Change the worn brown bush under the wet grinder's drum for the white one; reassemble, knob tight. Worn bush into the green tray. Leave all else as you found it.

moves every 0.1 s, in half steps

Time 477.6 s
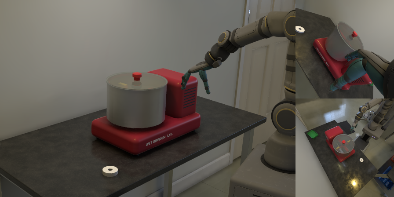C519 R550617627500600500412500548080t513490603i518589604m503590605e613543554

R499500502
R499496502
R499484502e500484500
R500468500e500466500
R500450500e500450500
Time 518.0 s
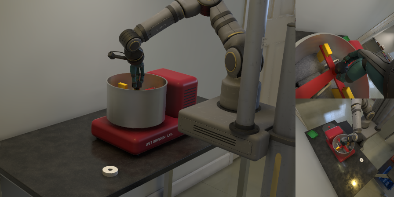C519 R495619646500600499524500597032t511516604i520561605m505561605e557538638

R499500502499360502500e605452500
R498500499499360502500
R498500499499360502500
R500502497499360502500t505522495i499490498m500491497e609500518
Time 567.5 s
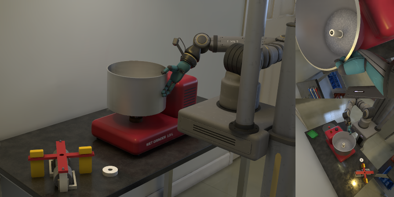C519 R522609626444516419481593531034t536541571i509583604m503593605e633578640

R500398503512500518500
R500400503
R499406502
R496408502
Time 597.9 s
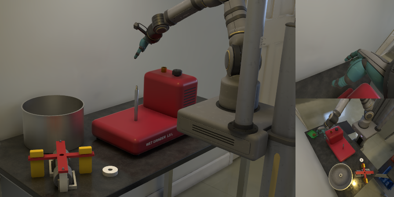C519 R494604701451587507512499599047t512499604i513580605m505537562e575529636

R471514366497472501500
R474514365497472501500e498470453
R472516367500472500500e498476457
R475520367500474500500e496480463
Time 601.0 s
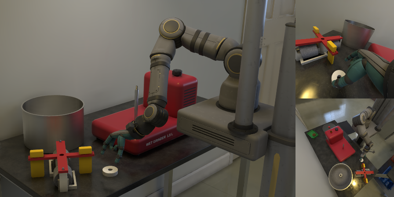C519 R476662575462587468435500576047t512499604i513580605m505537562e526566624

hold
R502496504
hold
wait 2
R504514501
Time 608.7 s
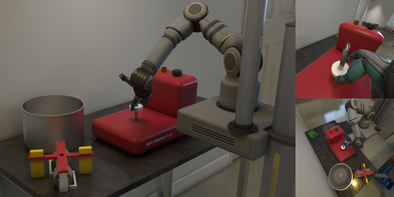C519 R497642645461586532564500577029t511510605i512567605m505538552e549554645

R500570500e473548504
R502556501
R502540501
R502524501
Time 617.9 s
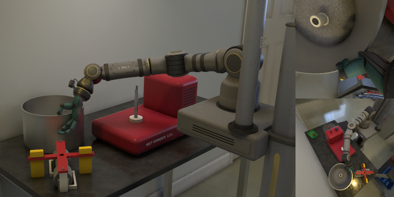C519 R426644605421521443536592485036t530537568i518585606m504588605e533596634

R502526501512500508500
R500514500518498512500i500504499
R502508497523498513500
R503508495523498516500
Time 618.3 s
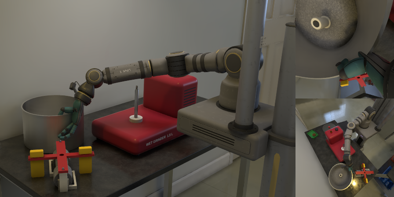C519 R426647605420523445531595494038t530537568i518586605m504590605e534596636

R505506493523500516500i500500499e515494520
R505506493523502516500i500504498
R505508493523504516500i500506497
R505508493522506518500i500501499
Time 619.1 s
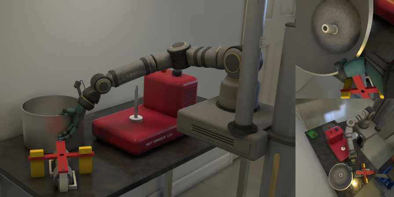C519 R427648605414524455516597520039t533535569i513585604m504590605e536588640

R502504494528506516500t493501500i505502500
R501504496529506518500
R499504497531506519500
R499498502528506519500
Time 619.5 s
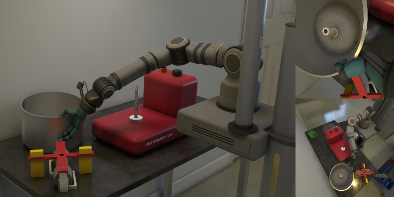C519 R427649603411523460510594532040t532535570i510584603m502591605e534584639

R499486504521506522500t497501499
R497474508515504520500t496501499m502498501
R496462509514502519500t495501499
R498460506t492500500i509499501
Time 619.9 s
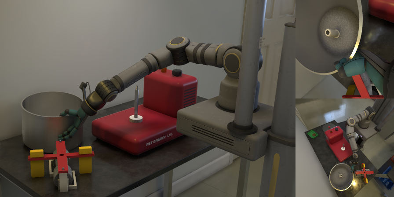C519 R427648604408518464505594534042t534537570i509588602m501595604e535584640

R501466503515500510500t492500499i510498502
hold
R502482501
R502484501
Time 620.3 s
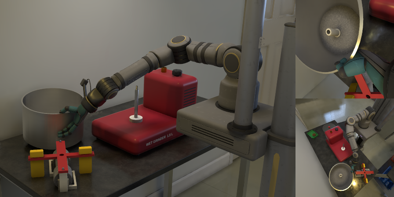C519 R427644604408516465503594534042t533538571i508590601m501596604e536583641

hold
hold
hold
R502474501
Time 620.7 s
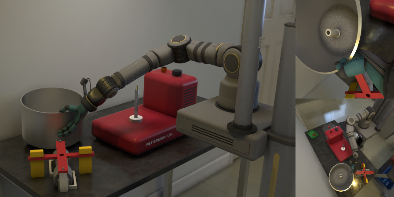C519 R427644604408516464503594534042t533538571i508590601m501596604e536583641

R503454502522500508500e502482504
R508428503525498510500
R515412506
R535400509520492506500
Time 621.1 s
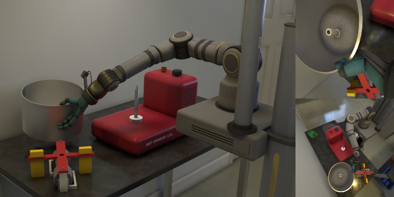C519 R428635604408515464501593536042t533538571i508590601m501596604e538578643

R556400514517490504500
R576404520515486503500e571430541
R588412524515484503500e583436542
R593418527513482502500e592440539
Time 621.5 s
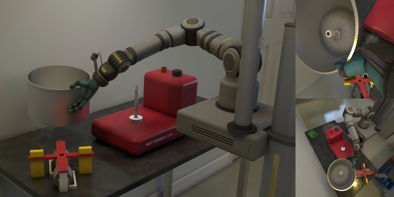C519 R439620607411516458500593536041t533538573i508589602m501595604e549567650

R596418527512482503500e594438529
R596418527514482505500e602442521
R596418527513482506500e607454518
R594416526513482506500e609468514
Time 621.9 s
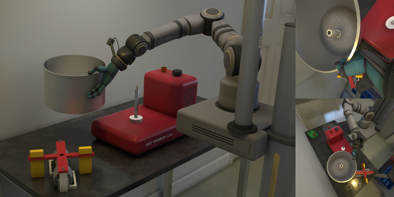C519 R455607611416518449498594535040t533539573i509589602m501595604e567558655

R593416527513482506500e609488514
R594416526512482508500e610504510
R596418527512482508500e609518507
R599424529510480510500e607526500
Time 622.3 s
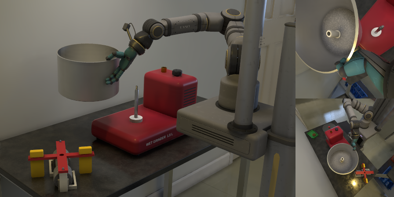C519 R472595614422519440497594534039t533539573i509588602m501595604e585560658

R603432530510480510500e605534495
R607442532510480510500e607540489
R611450530509480508500e602548483
R611456530509478508500e598552478
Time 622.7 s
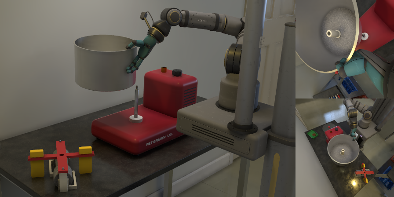C519 R490586619429519432495594532039t533539573i509588602m501595604e602567657

R611458530509478508500e589556474
R611460530509478508500e579552469
R607462528508478510500e571550467
R595476524508482510500e565546465
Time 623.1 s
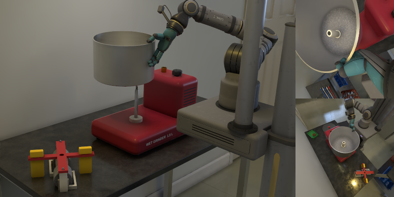C519 R507581623438520425494595531039t533539573i509588602m501594604e615575653

R577492519506484512500e554544467
R551510513e541546472
R530518509508492513500e529538479
R514514505e517528485
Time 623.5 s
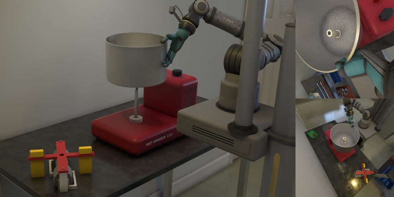C519 R520583627444520419492595529039t533539573i509588602m501594604e622581649

hold
hold
hold
hold
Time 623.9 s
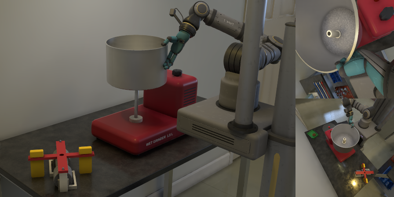C519 R521584627445520419492595529038t533540573i509588602m501594604e622582649

hold
hold
hold
hold
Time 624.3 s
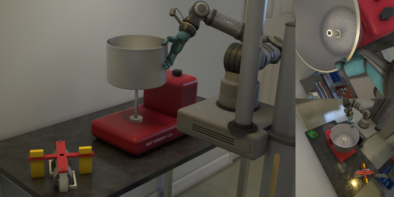C519 R521584627445520419492595529038t533540573i509588602m501594604e622582649

R503492499
hold
hold
hold
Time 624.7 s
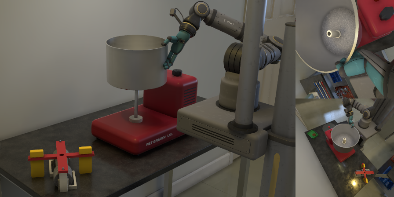C519 R521584627445520419492595529038t533540573i509588602m501594604e622582649

R501492506505500513500
R502492508502500511500
R500492510499500509500
R502492508499500509500
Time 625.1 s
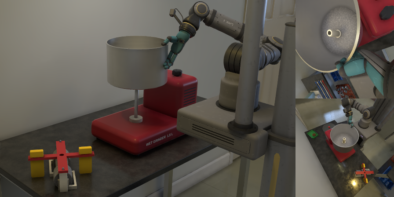C519 R521584628445518418493596526038t533540573i509588602m501594604e622583649

hold
hold
R502492501
hold
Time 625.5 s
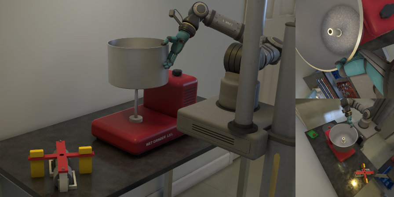C519 R521584628445515418494597523038t533540572i509588602m501594604e622583649

hold
hold
hold
hold
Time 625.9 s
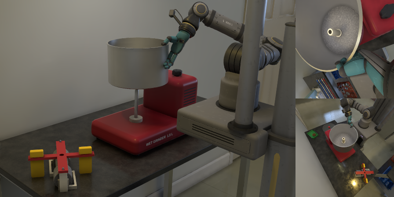C519 R521584628445515418493597523038t533540572i509588602m501594604e622583649

hold
R497492493511502512500
R495494487
hold
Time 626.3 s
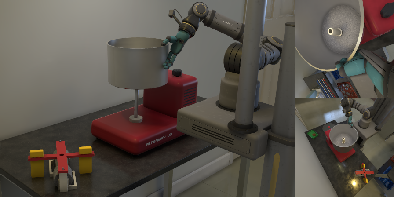C519 R520584627445516418494597523038t533540572i509588602m501594604e622583649

R497494493511500512500
hold
hold
R502492501
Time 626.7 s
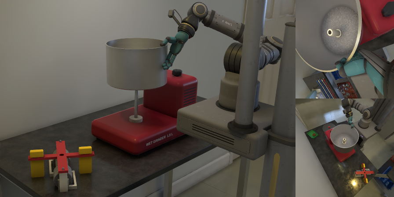C519 R520584626445516418494597523038t533540572i509588602m501594604e621583649

hold
hold
hold
hold
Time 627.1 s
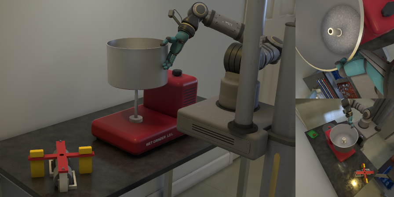C519 R520584627445516418494597523038t533540572i509588602m501594604e622583649

R502502501
R503512502511498512500
R503520502513498513500
R503522502
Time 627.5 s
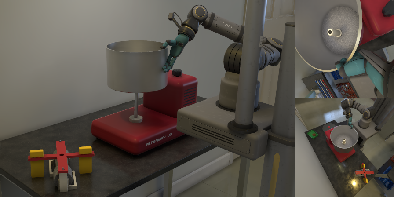C519 R520587627445516418493597524038t533540572i509588602m501594604e622584649

R502522501
R502522501
R503520499
R503518499
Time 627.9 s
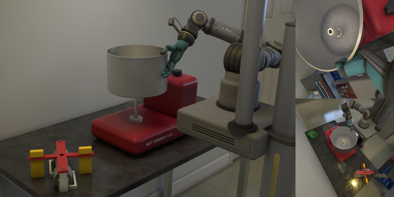C519 R520592627445517418493597524038t533540572i509588602m501594604e623586648

hold
hold
R502494501
hold
hold
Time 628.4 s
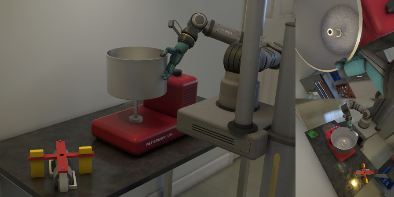C519 R520594627445517418493597525038t533540572i509588602m501594604e624587647

hold
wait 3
R499506502508502510500
R498522503
R498542503506500509500
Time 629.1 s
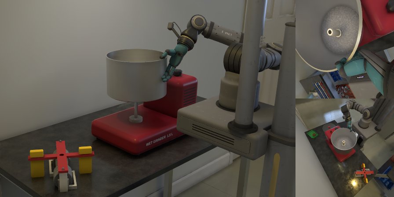C519 R520597627445516418494597524038t533540572i509588602m501594604e624588647

R501552503
R502560501509500511500
R500564500e519516479
R500566500e518502481
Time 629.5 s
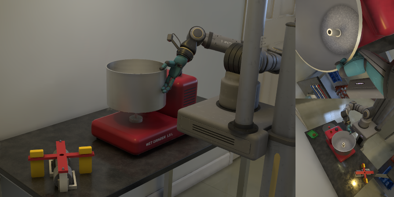C519 R520607627445516418493597523039t532539572i509587602m501594604e625592645

R499566502e516500484
R498556503e510508485
R499544502e506514487
R500530500508496506500e499508494
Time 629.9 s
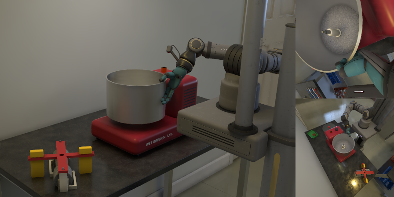C519 R520619627445516418494597523039t532539572i509587602m501594604e627592644

R503522499509494501500e492502502
R505516496508490496500e483492510
R509514494508488491500e480486515
R509508494507486486500e474480521
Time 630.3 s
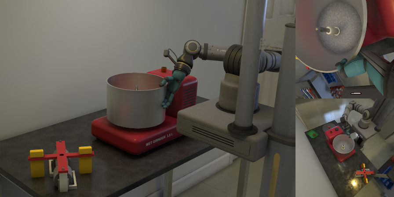C519 R521622626450520416498597524039t531538572i510587603m502594605e625591646

R508504496504488483500e467480523
R506502495499490480500i507501501e464480524
R505500496496492478500e461482524
R502496497493494475500i504501500
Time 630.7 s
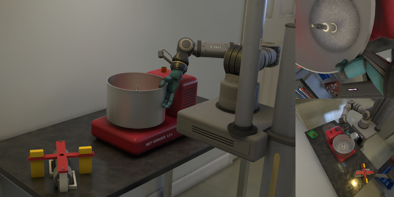C519 R521623626460524412511597522040t529536571i516588604m504590605e619587651

R501498498493494475500i502499500
R501498498491496474500
R498498499489498473500
R496496499489500470500e452496520
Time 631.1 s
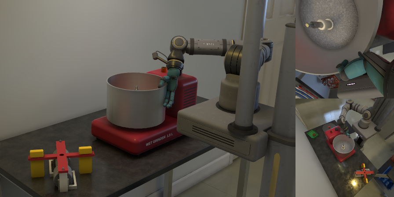C519 R521622626465524410525595516039t527536570i517587604m504590605e612584655

R494492501488500472500i500498500
R497478501492500480500i500497500
R500462500i500496501
R502438497501498498500
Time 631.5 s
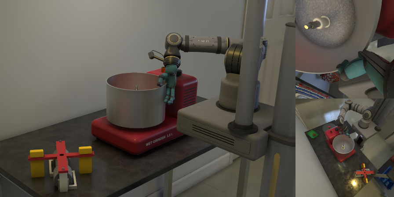C519 R520618627466524409535593511037t527537570i517583604m504590605e607583657

R505420496502498504500
R508410496503498507500
R509412497494498501500
R509424497494498501500
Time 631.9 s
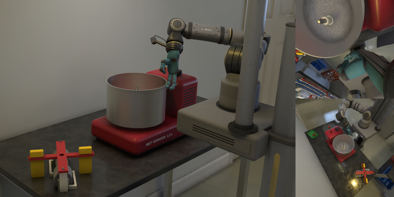C519 R522603626467523409533594512036t526537569i517582605m504590605e608578656

R507442497
R504464498499500504500
hold
hold
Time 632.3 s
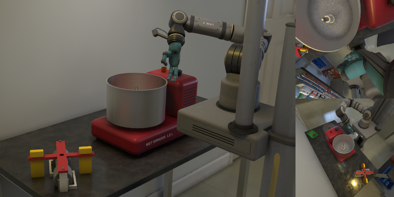C519 R523597625467522408531594511036t526537569i517582605m504590605e609576656

hold
R499500502
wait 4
R499502502
hold
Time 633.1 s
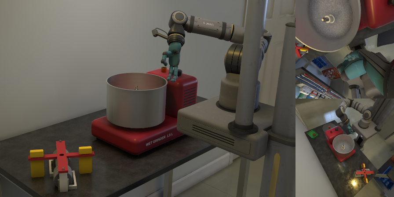C519 R522597625467522408531594511036t526537569i517582605m504590605e609576656

hold
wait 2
Rt500500507i501501500
Rt499492524i501503500
Rt494471534i502505500m501500500
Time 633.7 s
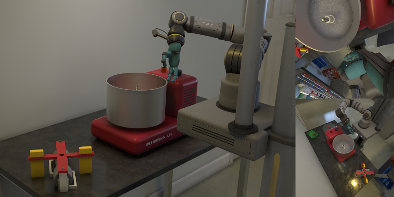C519 R522598625467522408531594511037t526537577i518584605m504590605e609576656

Rt488456528m502500500
Rt489460513i502504500
Rt492474501
hold
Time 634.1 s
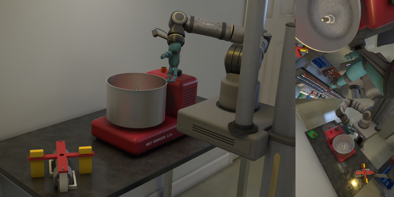C519 R522597625467522408531594511080t514492604i520589604m505590605e609576656

hold
R481500489508490498500t499506501i500497501m500497500
R463502477517480497500t499510501i500495501m500491500
R442502465525470495500t500508501m500489500
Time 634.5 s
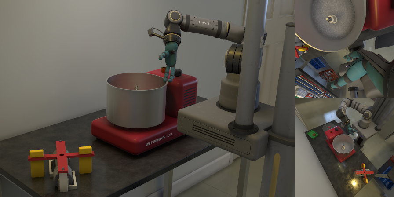C519 R519598623473527408531593519074t513497605i520583606m505585605e605574658

R434504462527466496500t500505500i500498500m500495500
R432502458528464495500i500501499m500496500
R430502457529464496500i500503498
R431502455530464499500i500506498m500499500
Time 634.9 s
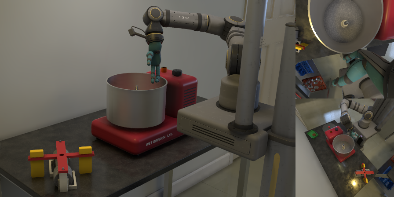C519 R509599617492541409529588538066t513500605i519579607m505580605e585567660

R431502455530464499500t500509501i500503499m500496500
R431504455529464500500t499500500i501506498m500499500
R431504455529464503500t500499500i501502499
R432504454528464505500i501503498m500501500
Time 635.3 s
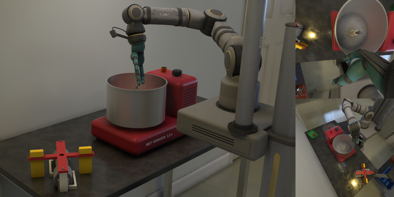C519 R496600608513559420516578560064t513501605i520580607m505578605e565560655

R434504455529464508500
R434508455529464508500i500503498
R434514455529464510500i500503498e415492444
R434522455528464512500t500503500i500506498m500498500
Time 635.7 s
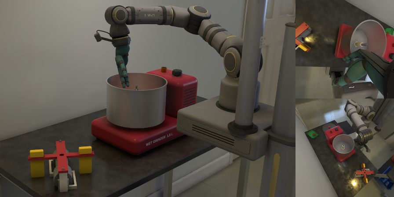C519 R485602601527572436498567574065t513500605i520579607m505578605e549557646

R435530453526464515500t500514501i500501500m500493500
R437540454525464517500t501525499i500495501m500488499
R437548454524464519500t500496500i500505499m500502500
R436554456522464520500t500489499i500503498
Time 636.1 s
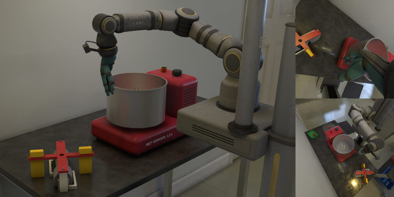C519 R474610593532583454475554581051t513512606i520580607m505572605e537557636

R436558456522464520500
R438560455521464522500i500500499m500504500
R438562455521462522500i500497500
R438562455520462524500i500497500
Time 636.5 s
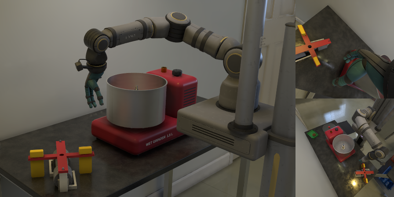C519 R463621586529592473451539578066t513501605i520580606m505579605e529560626

R438562455519464522500
R438562455516464526500
R440560456515464527500
R440562456512462528500
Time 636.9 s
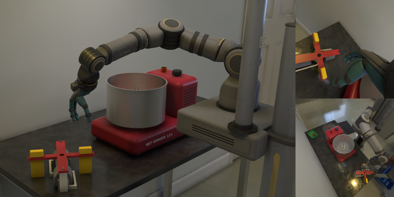C519 R451631578520597488431522568065t513500604i520579606m505579605e523565617

R440562456512464528500e480540462
R442564458511464527500
R445564460511466527500
R455560467509470523500
